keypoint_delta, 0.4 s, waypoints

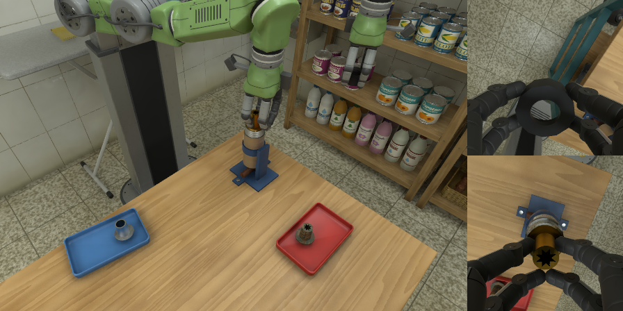R 65 447 567, 0 100 4, 46 -3 89, 18, tips 18 -17 146, 18 18 146, -18 7 143, -18 -7 143. L 294 399 684, 0 100 0, -34 0 -94, 39, tips 19 27 146, 18 -27 146, -18 -28 146, -18 28 146. Base. Camera 625, 0 70 71, 100 0 0

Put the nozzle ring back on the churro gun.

R500500500496501491504501508t500494500i500506500m500505500r500495500 L500500500505500514495500486t499480493i503529489m502530488r503469489 B500500500
